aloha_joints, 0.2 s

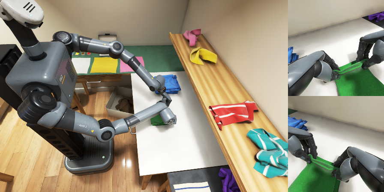R joints 42 12 -21 57 37 -66 34, 685 -91 848, -29 42 -86, 94 -4 -33, 0, tips 15 35 124, 24 51 125, 6 51 125, -13 48 121. L joints 78 22 -103 52 105 -32 50, 690 7 847, -31 -39 -86, -94 4 33, 0, tips 15 -40 124, 24 -54 125, 6 -56 126, -13 -48 121. Torso joints 722. Base. Camera 413 -574 1721, 13 63 -77, 99 -14 5
[1.355, 0.389, -1.792, 0.903, 1.835, -0.556, 0.866, 0.00, 0.015, -0.040, 0.124, 0.024, -0.054, 0.125, 0.006, -0.056, 0.126, -0.013, -0.048, 0.121, 0.725, 0.212, -0.374, 1.000, 0.643, -1.148, 0.595, 0.00, 0.015, 0.035, 0.124, 0.024, 0.051, 0.125, 0.006, 0.051, 0.125, -0.013, 0.048, 0.121, 0.722, 0.000, 0.000, 0.000]

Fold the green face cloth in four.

[1.332, 0.353, -1.759, 0.831, 1.853, -0.591, 0.816, 0.00, 0.023, -0.081, 0.102, 0.022, -0.031, 0.114, 0.006, -0.042, 0.119, -0.013, -0.048, 0.121, 0.747, 0.203, -0.377, 0.950, 0.654, -1.136, 0.582, 0.00, 0.022, 0.074, 0.103, 0.022, 0.026, 0.112, 0.006, 0.038, 0.118, -0.013, 0.048, 0.121, 0.722, 0.000, 0.000, 0.001]
